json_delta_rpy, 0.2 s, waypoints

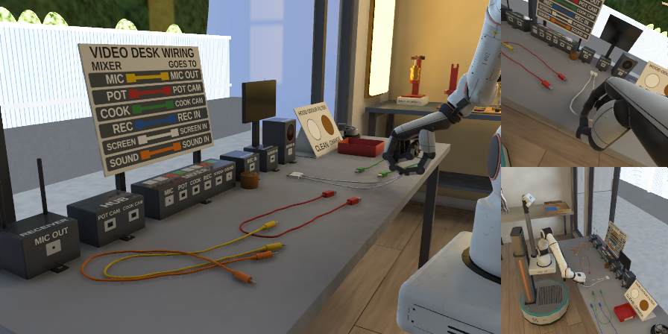R 419 -384 49, 2 23 -97, 98 18 6, 0, tips 26 56 155, 28 73 157, 10 64 89, -14 61 79, -31 59 72. Base. Camera -47 769 372, 65 -72 -25, -74 -67 0

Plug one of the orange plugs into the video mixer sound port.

{"arm": {"position": {"x": -8.1, "y": -0.9, "z": -29.2}, "rotation": {"roll": -0.8, "pitch": 2.3, "yaw": 0.1}, "thumb": {"thumb_x": 0.2, "thumb_y": 9.9, "thumb_z": -5.0}, "index": {"index_x": 0.6, "index_y": -9.4, "index_z": -5.6}, "middle": {"middle_x": -0.1, "middle_y": 0.3, "middle_z": 0.7}, "ring": {"ring_x": -0.4, "ring_y": -0.5, "ring_z": 0.3}, "little": {"little_x": 0.8, "little_y": -0.4, "little_z": 0.7}}, "base": {"forward": -0.1, "left": 0.1, "turn_left": 0.0}}
